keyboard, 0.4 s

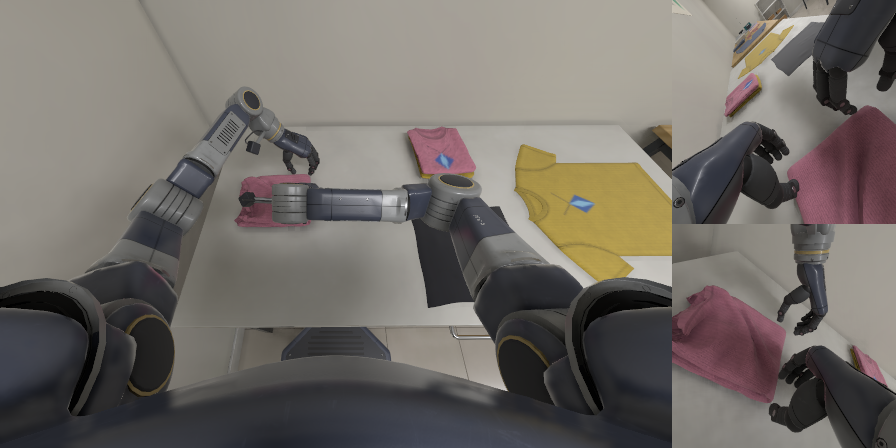R -86 536 345, 0 100 0, 8 0 100, 37, tips 15 21 124, 21 73 125, 4 73 126, -12 74 122, -27 76 109. L -108 536 503, 0 100 1, -100 0 0, 37, tips 15 -21 124, 21 -72 125, 4 -73 126, -13 -74 121, -27 -75 109. Base. Head 0 60. Camera 1407, 0 87 50, 100 0 0

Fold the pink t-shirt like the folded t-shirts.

R> a1 f2 L> f2
